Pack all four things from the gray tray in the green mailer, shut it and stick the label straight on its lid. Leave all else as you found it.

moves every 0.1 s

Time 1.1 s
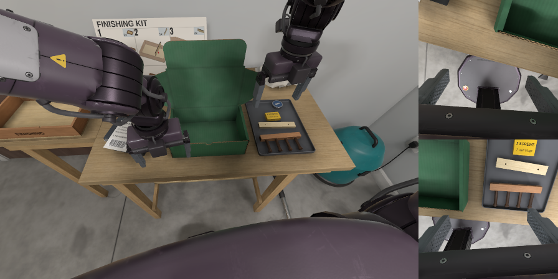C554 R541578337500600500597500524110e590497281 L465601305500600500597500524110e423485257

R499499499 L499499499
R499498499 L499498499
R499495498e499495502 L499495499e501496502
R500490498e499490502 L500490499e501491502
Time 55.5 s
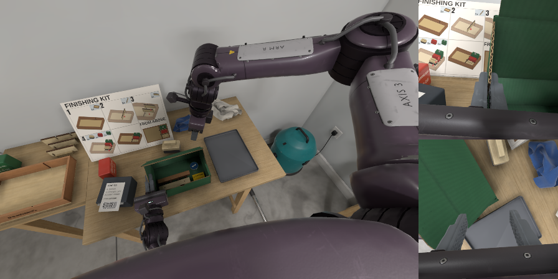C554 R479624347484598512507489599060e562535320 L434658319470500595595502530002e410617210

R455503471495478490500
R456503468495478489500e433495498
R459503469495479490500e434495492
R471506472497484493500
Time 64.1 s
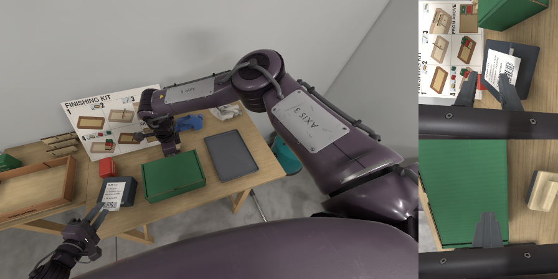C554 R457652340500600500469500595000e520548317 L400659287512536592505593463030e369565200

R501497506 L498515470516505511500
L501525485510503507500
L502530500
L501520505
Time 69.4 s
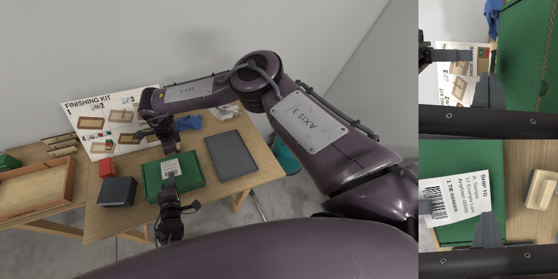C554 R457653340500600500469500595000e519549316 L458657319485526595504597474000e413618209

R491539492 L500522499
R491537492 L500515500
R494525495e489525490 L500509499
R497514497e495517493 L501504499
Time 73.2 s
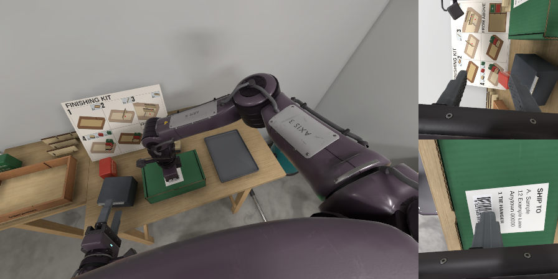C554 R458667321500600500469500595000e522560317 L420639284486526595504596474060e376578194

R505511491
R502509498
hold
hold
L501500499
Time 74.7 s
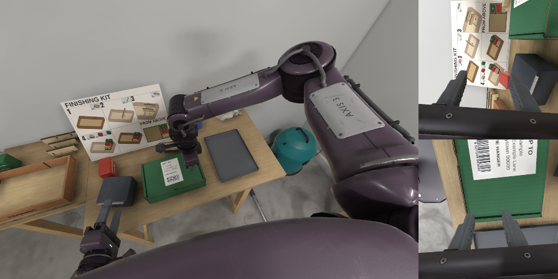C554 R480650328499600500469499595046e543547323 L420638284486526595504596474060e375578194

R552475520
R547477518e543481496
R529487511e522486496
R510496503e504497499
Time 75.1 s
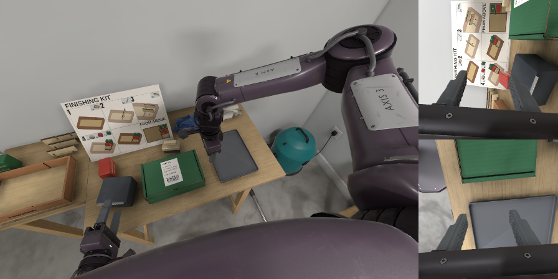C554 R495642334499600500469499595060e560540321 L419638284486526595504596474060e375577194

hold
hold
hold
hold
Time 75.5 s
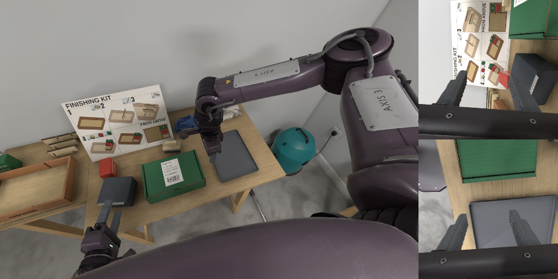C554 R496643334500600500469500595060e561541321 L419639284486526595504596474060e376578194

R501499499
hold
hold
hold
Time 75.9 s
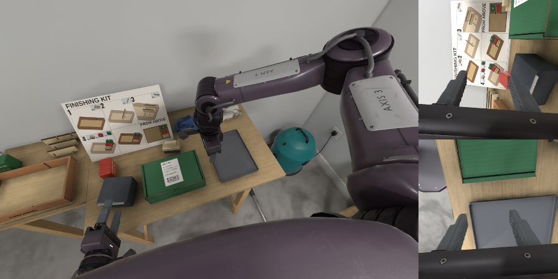C554 R495643334499600500469500595060e561541321 L419639284486526595504596474060e375578194

hold
hold
hold
hold
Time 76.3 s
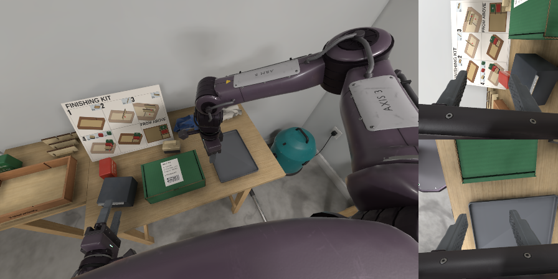C554 R495643334499600500469500595060e561541321 L419639284486526595504596474060e375578194

done
